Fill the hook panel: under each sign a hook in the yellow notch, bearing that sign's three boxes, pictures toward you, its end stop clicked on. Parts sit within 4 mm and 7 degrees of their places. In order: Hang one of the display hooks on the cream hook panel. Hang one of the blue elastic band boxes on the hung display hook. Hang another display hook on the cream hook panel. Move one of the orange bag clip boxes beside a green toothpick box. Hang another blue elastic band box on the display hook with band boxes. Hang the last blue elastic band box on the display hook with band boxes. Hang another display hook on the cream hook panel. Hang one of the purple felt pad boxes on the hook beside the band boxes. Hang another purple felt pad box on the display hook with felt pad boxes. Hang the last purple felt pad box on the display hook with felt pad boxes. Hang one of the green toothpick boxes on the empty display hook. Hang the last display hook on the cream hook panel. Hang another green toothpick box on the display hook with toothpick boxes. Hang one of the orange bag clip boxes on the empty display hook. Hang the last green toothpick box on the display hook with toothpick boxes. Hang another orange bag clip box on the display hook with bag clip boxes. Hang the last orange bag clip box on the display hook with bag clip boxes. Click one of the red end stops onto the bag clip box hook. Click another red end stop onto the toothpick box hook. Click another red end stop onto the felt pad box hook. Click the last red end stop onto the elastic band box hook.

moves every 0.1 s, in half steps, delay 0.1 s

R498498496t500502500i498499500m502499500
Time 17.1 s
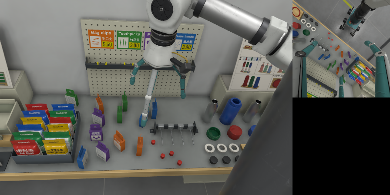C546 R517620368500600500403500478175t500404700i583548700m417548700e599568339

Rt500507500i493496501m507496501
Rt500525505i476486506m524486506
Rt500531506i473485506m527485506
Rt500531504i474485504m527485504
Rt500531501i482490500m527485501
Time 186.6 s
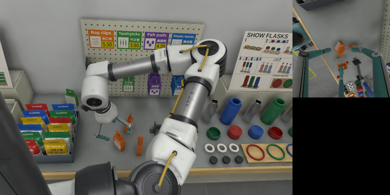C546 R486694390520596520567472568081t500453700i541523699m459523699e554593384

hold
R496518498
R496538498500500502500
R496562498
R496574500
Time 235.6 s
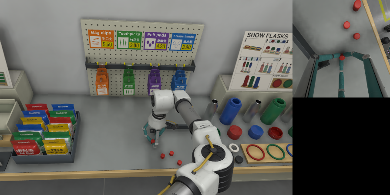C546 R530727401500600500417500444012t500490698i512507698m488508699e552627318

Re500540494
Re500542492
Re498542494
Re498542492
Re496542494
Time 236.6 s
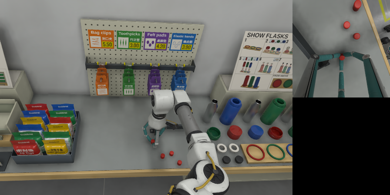C546 R530727401500600500417500444012t500490698i512507698m488507699e552643314

Re486548497
Re482550497
Re480552497
Re478552497
Re474554497
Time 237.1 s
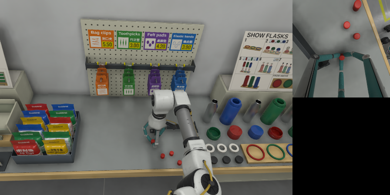C546 R530727401500600500417500444012t500490698i511507698m488507699e550653313

Re472554500
R498480496
R498454496e490510507
R492416498510500499500e510488495
R482388499522500501500
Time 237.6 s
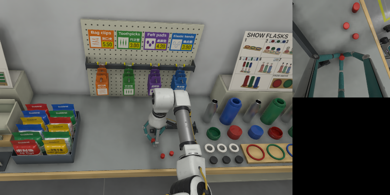C546 R530723401500600500417500444012t500490698i511507698m488507699e546661312

R468372500538500502500m531483484
R456366501552500503500
R438374504566500504500e560480422
R420386507576500506500e555488415
R398410510583500507500e543506415
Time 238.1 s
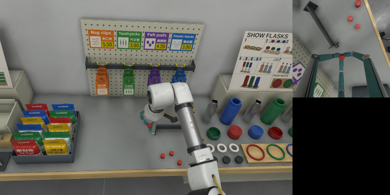C546 R522697404499594534417518448012t500490698i511507698m488507699e555656303

R383432513585500509500e526528424
R373452515585498509500e502560436
R367462516585498509500e471602444
R391472512570498506500e455610454
R426480506548500503500e458588466
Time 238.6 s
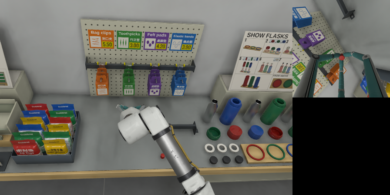C546 R497683411495557582415541466012t500490698i511507698m488507699e559664289

R458486504528500502500
R472490504518500501500
R476494503514500501500
R476494501514500501500
R476494501514500501500
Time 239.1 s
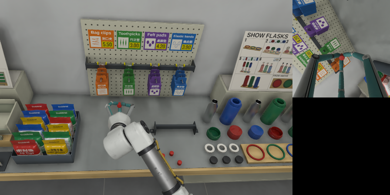C546 R488679413494540592415546475012t500490698i511507698m488507699e551678285

R474492501516500501500e471542486
R472490504516498501500e441574479
R474490503514500501500e404604469
R474488503514500501500t499519493i470486485m532483484e353632460
R476490501514500501500e307640453
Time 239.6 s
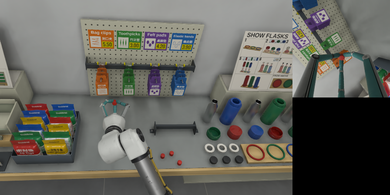C546 R483677414493530595414547479012t500490698i511507698m488507699e541690282

R470492508520502501500e267632453
R459486518526502501500e261602462
R448480529532502502500e288564472
R440476537536502502500e337532485
R441472547536502502500e386512503
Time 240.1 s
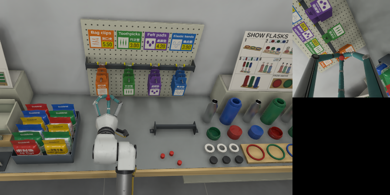C546 R475674419493514599414549487012t500490698i511507698m488507699e497715275

R447472555532502502500e419502521
R463476554522502501500e438496534
R477484545512500501500e452492535
R490492527e471494524
Re489496513
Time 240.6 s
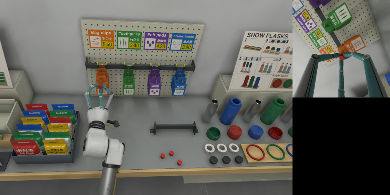C546 R466668430493497600413550496012t500490698i511507698m488507699e477716278

hold
hold
R498496498
R498496504
R499496510e495496512
R499496514e489496517
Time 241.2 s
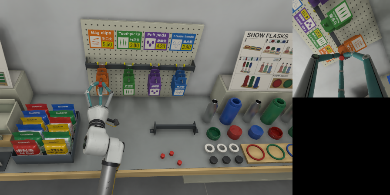C546 R466668431493496600413550496012t500490698i511507698m488507699e475715280

R499498514e483496515
R499498510e483496513
R499496510e483494513
R496496508e483494511
R496496508e485494511
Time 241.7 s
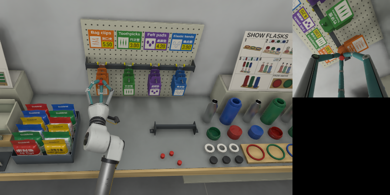C546 R466668434493496600413550496012t500490698i511507698m488507699e472714282

hold
R498496502
hold
Rt499518494m533483483
hold
hold
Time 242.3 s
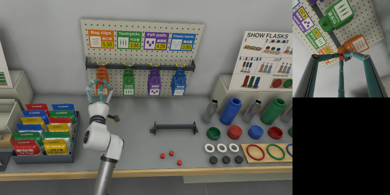C546 R466668436493496600413550496012t500490698i511507698m488507699e469714284

hold
R498496502
R498496506e489496511
R499496510e481494513
R496496508e479494513
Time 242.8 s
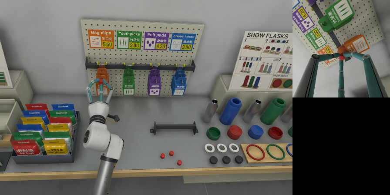C546 R466668436493496600413550496012t500489699i511507698m488507699e469713284

R498498506
hold
R500500500
R500500496
R500498492
